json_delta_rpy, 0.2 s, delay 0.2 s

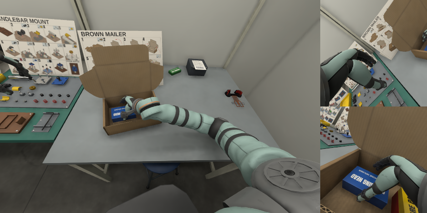R 537 -24 849, 18 49 -85, 98 -7 17, 80, tips 13 -7 104, 18 85 105, 3 86 106. L 557 232 1059, 14 -8 -99, -89 42 -16, 52, tips 13 -7 105, 18 -72 106, 4 -72 105. Base. Head -22 40. Camera 176 -31 1295, 57 -29 -77, -37 -93 8

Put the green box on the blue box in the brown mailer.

{"right": {"position": {"x": -4.2, "y": -26.2, "z": 32.7}, "rotation": {"roll": -3.2, "pitch": 0.2, "yaw": 0.4}, "grip": 0.98, "middle": {"middle_x": 1.0, "middle_y": -0.3, "middle_z": -1.0}}, "left": {"grip": 0.65}}
